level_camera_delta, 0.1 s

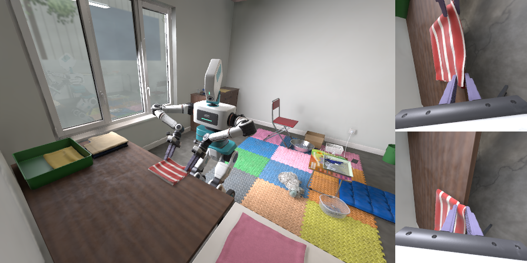R -204 705 1036, -31 71 -63, 44 70 57, 25. L -44 704 915, -53 71 -46, 44 70 57, 25. Base. Camera 1478, 1 41 91, 100 -3 0

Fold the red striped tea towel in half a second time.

R502498502499500501497 L501498502499500501495
